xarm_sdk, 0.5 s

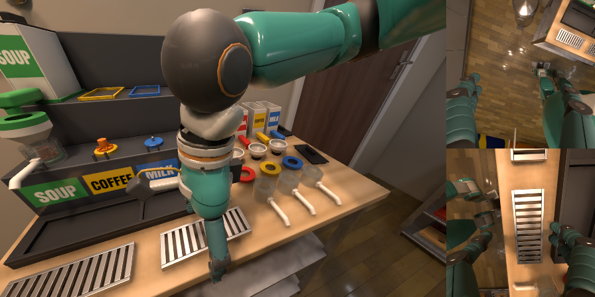R 304 -115 44, 3 7 -100, 96 -28 1, 95, tips 0 -56 145, 12 56 147, -12 55 147. L 265 339 362, 0 0 -100, 0 -100 0, 126, tips 0 75 145, 12 -74 147, -12 -74 147. Base. Head -38 31. Camera 179 -55 284, 67 -52 -52, -61 -79 0
right.set_servo_cartesian([304.0, -114.8, 43.6, 179.4, -4.4, 73.8])
right.set_gripper_position(638)
right.move_thumb(0.0, -56.4, 145.4)
right.move_index(11.5, 55.5, 146.8)
right.move_middle(-11.5, 55.3, 146.6)
left.set_servo_cartesian([265.5, 339.0, 362.3, -179.9, 0.0, -0.1])
left.set_gripper_position(850)
left.move_thumb(0.0, 75.1, 145.4)
left.move_index(11.5, -74.0, 146.6)
left.move_middle(-11.5, -74.0, 146.6)
base.move(0.0, 0.0, 0.0)
head.move(-37.9, 31.3)

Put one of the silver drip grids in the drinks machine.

right.set_servo_cartesian([304.4, -114.2, 17.4, 179.4, -4.5, 73.8])
right.set_gripper_position(641)
right.move_thumb(0.0, -56.6, 145.4)
right.move_index(11.5, 55.9, 146.7)
right.move_middle(-11.5, 55.7, 146.6)
left.set_servo_cartesian([265.4, 339.0, 362.4, -179.9, 0.0, 0.0])
base.move(-0.1, 0.0, 0.0)
